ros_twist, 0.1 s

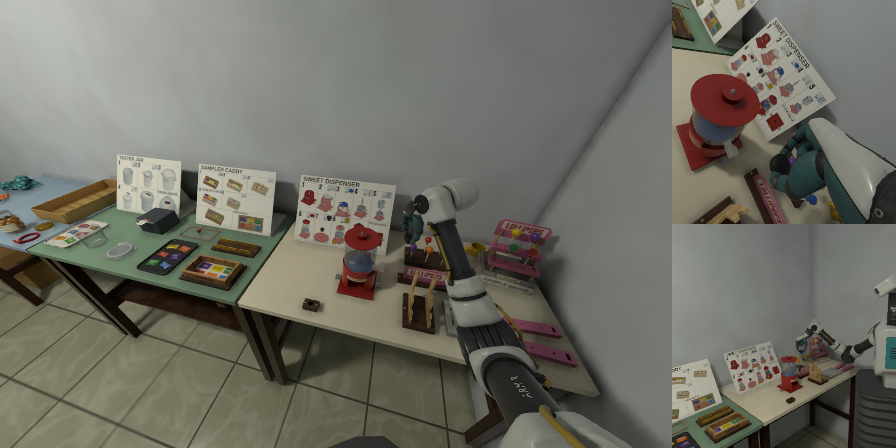R 551 -400 239, -1 0 -100, 100 2 -1, 15, tips 16 24 124, 15 64 125, 7 45 62, -10 42 56, -22 41 51. Base. Camera 90 -29 681, 78 -22 -59, -27 -96 0

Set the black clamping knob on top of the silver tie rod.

twist: {linear: {x: 0.073, y: 0.169, z: 0.069}, angular: {x: 0.01, y: -0.07, z: 1.34}}
gripper: {position: 0.000}
thumb: {thumb_x: 0.000, thumb_y: 0.000, thumb_z: 0.000}
index: {index_x: 0.000, index_y: 0.000, index_z: 0.000}
middle: {middle_x: 0.000, middle_y: 0.000, middle_z: 0.000}
ring: {ring_x: 0.000, ring_y: 0.000, ring_z: 0.000}
little: {little_x: 0.000, little_y: 0.000, little_z: 0.000}
cmd_vel: {linear: {x: 0.000, y: 0.000}, angular: {z: 0.00}}
